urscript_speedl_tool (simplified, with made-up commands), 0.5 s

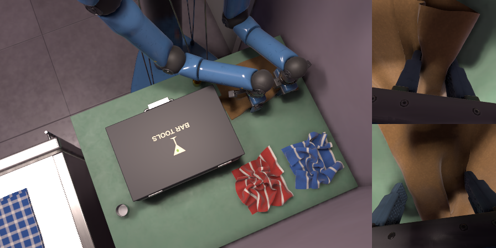R 250 1312 406, -2 100 4, -39 -5 92, 89. L 372 1323 455, -1 100 3, 38 3 -93, 38. Base. Camera 1339, 0 97 22, 100 0 0

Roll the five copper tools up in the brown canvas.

right: speedl(in_tool([0.001, -0.001, 0.021, 0.00, 0.00, 0.00]), a=5)
right: rq_move(13)
left: speedl(in_tool([0.000, 0.000, 0.000, 0.00, 0.00, 0.00]), a=5)
left: rq_move(161)
set_base([0.000, 0.000, 0.000])
